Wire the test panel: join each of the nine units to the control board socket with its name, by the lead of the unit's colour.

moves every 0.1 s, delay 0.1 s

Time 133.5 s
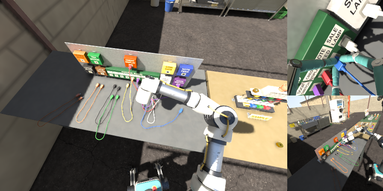C562 R510665368513564576491577437009t500498697i512509699m488509699e585613281

hold
R502500505
R502500504i485495495m515495495
R500499501i499500500m500500501
R500499499t500499500i501500500m499500500
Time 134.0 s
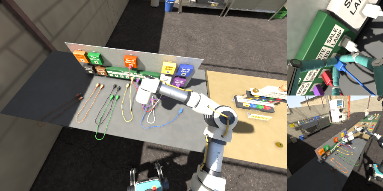C562 R510665368513563576490577437010t500499697i513510699m487510700e585613281

R499499498t500497500i501500500m499500500
R498498497t500496500i501501500m499501499
Rt500496501i502501500m499502500
R498500495503500499500t500486502i507504500m493504500
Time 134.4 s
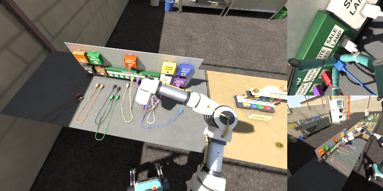C563 R510665367513563576490578438016t500495697i515511699m485511700e584613280

R497503490508500499500t500486502i507503500m494502500
R497507485514500498500t500488502i504501500m497500500
R496509481518500497500i500498500m501498500
R496509480518500497500i497498500m502498500
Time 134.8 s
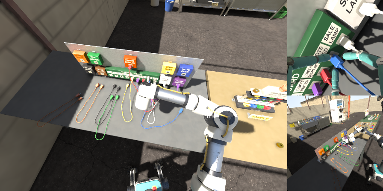C562 R509666364514553584492585448032t500480699i521512699m480511700e584613281

R496509482517500498500t500499500i497498500e491502503
R497507486513501499500m501500500e492502503
R498504491508501499500e493503503
Rm500501500
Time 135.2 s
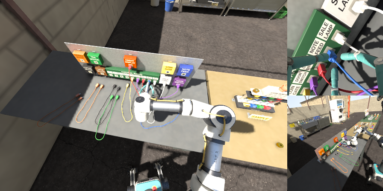C562 R509669360516538591493592463028t500479699i518510699m482510700e582613282

Ri500501501
hold
Ri500502500m499502500
R499498499501500500500t500503500i497499500m503500500
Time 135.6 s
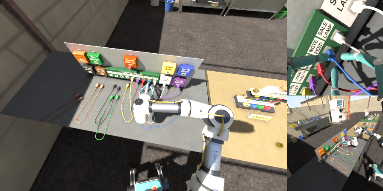C562 R509668359516537591493593463029t500479699i518510700m482510699e581613282

R500500500506500499500t500505500i495497500m504498500
R500501499512500498500t500505500
R500502499516500497500t500505500i495497500m504497500
R500502499517500496500t500505500i495497500m504497500e484500504
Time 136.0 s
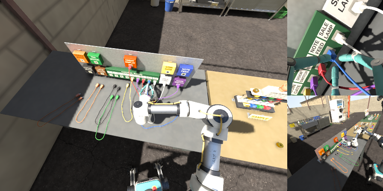C562 R509668360517528595495596473018t500485699i513507700m486508699e580614282

R500501499512500497500t500505500i495497500m504498500e485495502
R499499499t500505500i495497500m504498500e489492500
R500498500t500505500i495497500m504498500e494494499
R500499500501500500500t500505500i495497500m504497500
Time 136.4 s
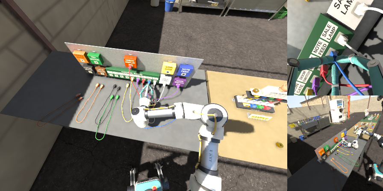C563 R509668360517517597497598483006t500491700i507504700m491505699e576612282

R500499500t500499500i499499499m504497500
Rt500502499i496497498m503498499
R500499501t500508497i489493495m508495496
R499497501t500513496i484491494m513492494
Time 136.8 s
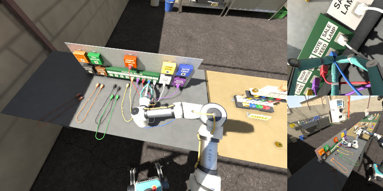C562 R509669361517517597497599483004t500491700i507503700m493504700e575612283

R499496501t500514495i482490492m515491493
R499496502t500512496i484491493m513492494
R500496504t500513495i483490492m515491493
R501497506
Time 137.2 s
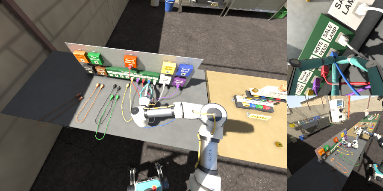C562 R509668361517517597497599483002t500493699i505504700m493505699e575612283

R502498508
R503499509t500512496
R503499510
R503499511
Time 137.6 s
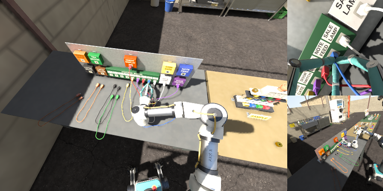C562 R509668363516517597497599483002t500494699i505505699m494506699e576612284

R503499513
R504499514
R504500514
R504500514
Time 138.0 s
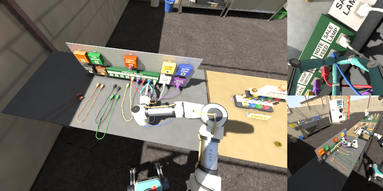C562 R510668364516517597497599483002t500494698i505505698m494507699e577613285

hold
hold
R502499509t500508497i486490495m512490495
R501498504t500499499i497496498m503496498
R500498501t500488501i509503501m492502501
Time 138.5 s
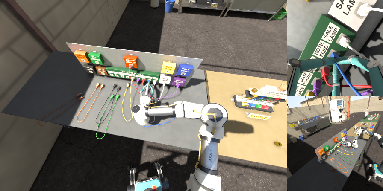C562 R510669364516517597497599483002t500494698i505505698m494506699e577613285

R499497499t500485501i513506501m488505501
Rt500485502i515507502m487505502
R498495498500500500500t500494501i509504501m487505502
R497490494499500500500t500499500i502501500m492503501
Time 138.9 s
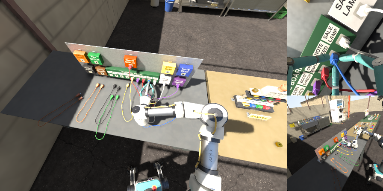C562 R510668363517517597497599483030t500478699i518511699m482511699e576613283

R496481490497500500500t500501500
R492468487495500501500t500501500e503482492
R486456487492501502500m500499500e500477490
R477447493490501502500m504498500e493473490
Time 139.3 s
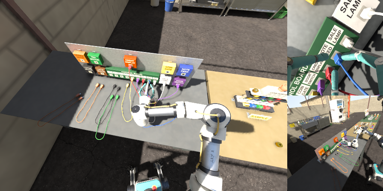C562 R508661359517521596497598480034t500478700i519511699m477513700e577607280

R470442500489501502500e486476491
R465440505489500502500m504499500e480477492
R463442508489500502500
R459444509489500502500
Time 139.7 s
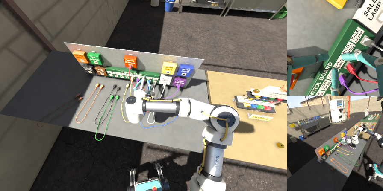C562 R500645358517531593494595469031t500479700i519511699m481511700e573599277

R455449509489500502500
R448461513489500502500
R443472515490500503500
R439485515490500503500
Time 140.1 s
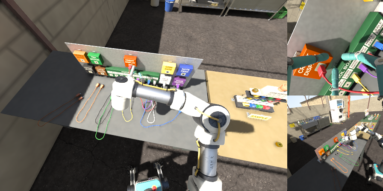C563 R483629363517546587492589455030t500479700i519511699m482511700e555595276

R441501515490500502500
R453523512490500502500
R468541508490500502500
R482555506490501503500
